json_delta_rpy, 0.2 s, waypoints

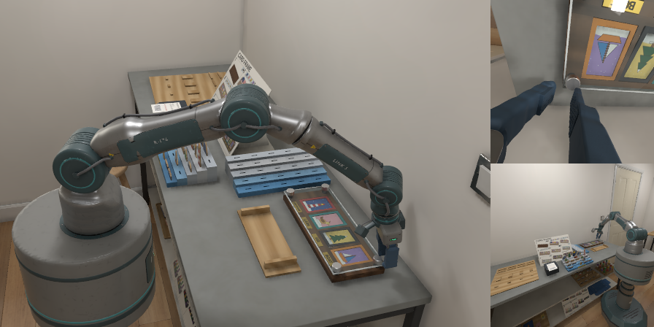R 786 -111 61, 21 15 -97, 2 99 15, 29. Base. Camera 248 -1109 974, 13 84 -52, 99 -13 3

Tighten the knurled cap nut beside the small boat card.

{"arm": {"position": {"x": 0.4, "y": -12.2, "z": -6.0}, "rotation": {"roll": -0.1, "pitch": 0.3, "yaw": -0.1}}, "base": {"forward": 0.2, "left": -0.8, "turn_left": 0.0}}
